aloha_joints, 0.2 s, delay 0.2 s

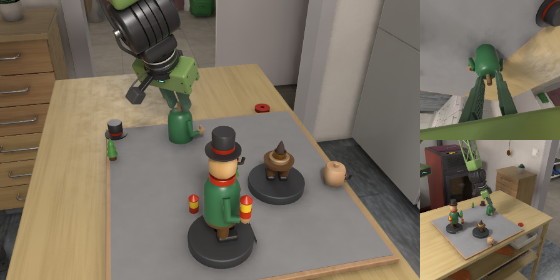R joints -2 49 110 94 13 58, 910 78 905, 36 24 -90, -54 84 1, 23. Torso joints 736. Camera 576 -571 1319, 44 70 -56, 85 -53 0
[-0.027, 0.855, 1.913, 1.638, 0.231, 1.007, 0.22, 0.736]

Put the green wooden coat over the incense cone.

[-0.027, 0.856, 1.913, 1.643, 0.231, 1.001, 0.00, 0.736]
